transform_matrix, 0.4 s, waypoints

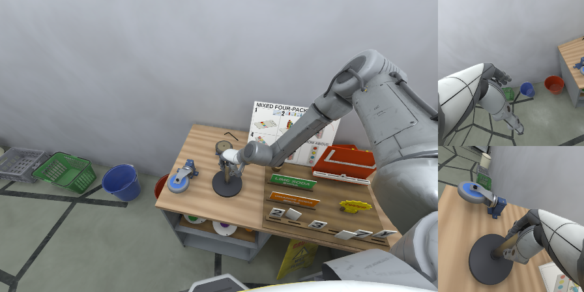R 567 -146 934, 0 2 -100, 84 54 1, 20, tips 15 29 134, 25 64 135, 6 66 135, -11 62 131. L 419 530 1414, 0 0 -100, -100 0 0, 104, tips 9 10 133, 25 -112 135, 7 -113 135, -11 -113 131. Base. Head -12 48. Camera 133 -15 1608, 65 -14 -75, -21 -98 0
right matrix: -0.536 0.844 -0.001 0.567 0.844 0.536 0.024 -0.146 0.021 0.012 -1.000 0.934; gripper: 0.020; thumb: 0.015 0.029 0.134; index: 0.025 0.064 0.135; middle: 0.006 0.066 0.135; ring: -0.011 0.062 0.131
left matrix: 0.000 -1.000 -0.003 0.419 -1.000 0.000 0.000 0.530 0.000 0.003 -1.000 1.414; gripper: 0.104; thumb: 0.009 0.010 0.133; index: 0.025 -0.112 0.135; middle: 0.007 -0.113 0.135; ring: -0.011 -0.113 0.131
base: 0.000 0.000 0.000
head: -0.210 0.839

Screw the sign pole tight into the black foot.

right matrix: 0.307 0.952 0.000 0.566 0.952 -0.307 -0.007 -0.150 -0.006 0.002 -1.000 0.929; gripper: 0.005; thumb: 0.015 0.044 0.130; index: 0.025 0.062 0.134; middle: 0.006 0.064 0.134
left matrix: 0.000 -1.000 -0.002 0.418 -1.000 0.000 -0.002 0.530 0.002 0.002 -1.000 1.414
base: 0.000 0.000 0.001
